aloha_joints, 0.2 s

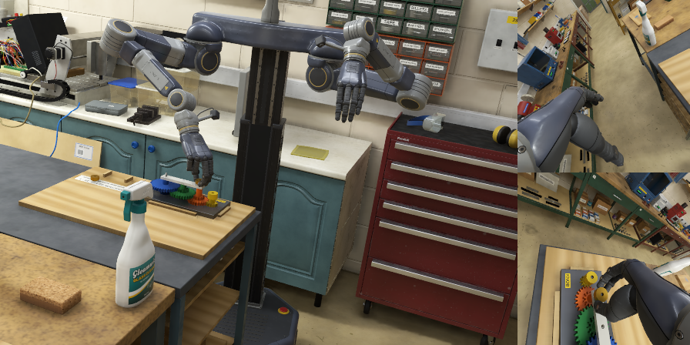R joints 45 100 -116 110 67 -29 36, 455 -96 99, -1 0 -100, 72 69 0, 21, tips 14 29 124, 24 65 125, 6 65 125, -10 43 56, -22 42 51. L joints 66 94 -50 108 81 -99 38, 448 277 360, 0 0 -100, -100 0 0, 96, tips 15 12 123, 21 -106 124, 4 -106 125, -13 -107 122, -28 -104 102. Torso joints 650. Base. Camera 2034 262 724, -93 -11 -34, -16 98 11
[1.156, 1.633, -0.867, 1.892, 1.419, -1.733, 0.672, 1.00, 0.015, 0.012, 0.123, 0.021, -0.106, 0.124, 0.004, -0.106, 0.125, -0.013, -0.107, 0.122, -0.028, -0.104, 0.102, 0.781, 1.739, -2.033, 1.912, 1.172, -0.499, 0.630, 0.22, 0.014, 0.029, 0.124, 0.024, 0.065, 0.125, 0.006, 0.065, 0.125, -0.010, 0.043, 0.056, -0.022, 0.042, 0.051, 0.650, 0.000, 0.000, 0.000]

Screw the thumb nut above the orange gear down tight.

[1.158, 1.632, -0.866, 1.894, 1.419, -1.733, 0.671, 1.00, 0.015, 0.012, 0.123, 0.021, -0.106, 0.124, 0.004, -0.106, 0.125, -0.013, -0.107, 0.122, -0.028, -0.104, 0.102, 0.773, 1.619, -1.947, 1.987, 0.853, -0.807, 1.097, 0.06, 0.017, 0.040, 0.120, 0.022, 0.059, 0.123, 0.005, 0.059, 0.122, -0.010, 0.044, 0.055, -0.021, 0.042, 0.051, 0.650, 0.000, 0.000, 0.000]
